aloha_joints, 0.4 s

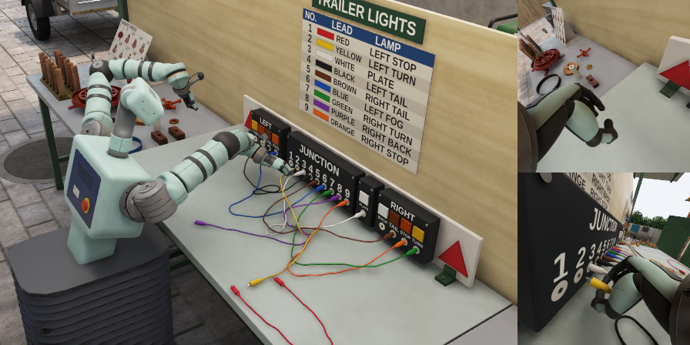R joints 128 14 -125 57 -136 110 -52, 717 -84 845, 59 -22 -78, 0 -96 27, 2, tips 15 27 90, 16 46 91, 6 38 52. L joints 151 91 -112 115 -126 110 -77, 547 313 992, 33 -30 -90, -17 -95 26, 10, tips 14 -23 91, 15 -56 91, 5 -36 62. Torso joints 99. Base. Camera -385 -1573 1918, 47 73 -50, 84 -54 0
[2.633, 1.580, -1.955, 2.013, -2.193, 1.915, -1.341, 0.13, 0.014, -0.023, 0.091, 0.015, -0.056, 0.091, 0.005, -0.036, 0.062, 2.232, 0.243, -2.178, 0.995, -2.372, 1.926, -0.903, 0.03, 0.015, 0.027, 0.090, 0.016, 0.046, 0.091, 0.006, 0.038, 0.052, 0.099, 0.000, 0.000, 0.000]

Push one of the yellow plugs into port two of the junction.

[2.633, 1.580, -1.955, 2.013, -2.193, 1.915, -1.341, 0.13, 0.015, -0.023, 0.090, 0.014, -0.055, 0.091, 0.005, -0.036, 0.062, 2.221, 0.230, -2.184, 0.961, -2.374, 1.919, -0.913, 0.00, 0.016, 0.034, 0.088, 0.018, 0.039, 0.087, 0.006, 0.038, 0.052, 0.099, 0.000, 0.000, 0.000]
